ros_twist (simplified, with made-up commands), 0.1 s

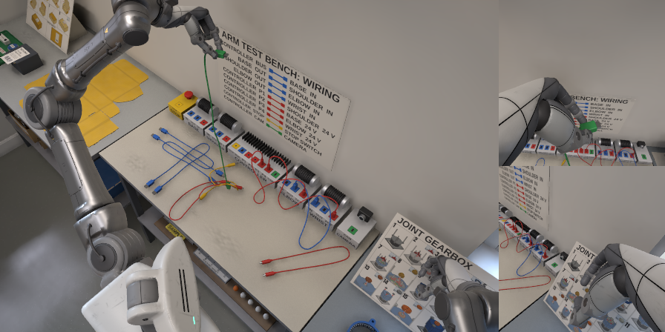R 563 -331 1122, -13 32 -94, 93 37 0, 10, tips 17 32 122, 18 70 124, 7 47 81, -11 43 71. L 546 342 1469, 18 -56 -81, -94 -35 4, 3, tips 16 -37 134, 17 -64 135, 7 -48 68, -11 -46 60. Base. Camera 11 -271 2058, 45 42 -79, 68 -73 0

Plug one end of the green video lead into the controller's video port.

right_twist: {linear: {x: 0.000, y: 0.000, z: 0.000}, angular: {x: 0.00, y: 0.00, z: 0.00}}
right_gripper: {position: 0.010}
right_thumb: {thumb_x: 0.000, thumb_y: 0.000, thumb_z: 0.000}
right_index: {index_x: 0.000, index_y: 0.000, index_z: 0.000}
right_middle: {middle_x: 0.000, middle_y: 0.000, middle_z: 0.000}
right_ring: {ring_x: 0.000, ring_y: 0.000, ring_z: 0.000}
left_twist: {linear: {x: 0.042, y: -0.004, z: 0.115}, angular: {x: 0.00, y: 0.00, z: 0.00}}
left_gripper: {position: 0.000}
left_thumb: {thumb_x: 0.005, thumb_y: -0.040, thumb_z: -0.018}
left_index: {index_x: 0.006, index_y: 0.035, index_z: -0.015}
left_middle: {middle_x: 0.000, middle_y: 0.000, middle_z: 0.000}
left_ring: {ring_x: 0.000, ring_y: 0.000, ring_z: 0.000}
cmd_vel: {linear: {x: 0.000, y: 0.000}, angular: {z: 0.00}}
